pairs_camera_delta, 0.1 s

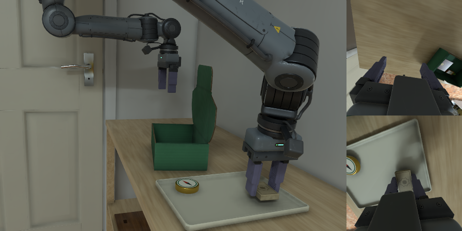R 182 145 599, -8 94 35, 98 0 22, 39. L -24 -102 1081, -5 98 20, 36 20 -91, 94. Camera 283, 5 -98 -20

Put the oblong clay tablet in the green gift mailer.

R: position x=-21 y=-32 z=-2 rotation rx=-0.3 ry=+6.4 rz=+1.3 grip=-6 | L: position x=+0 y=+0 z=-1 rotation rx=+0.0 ry=-0.1 rz=+0.0
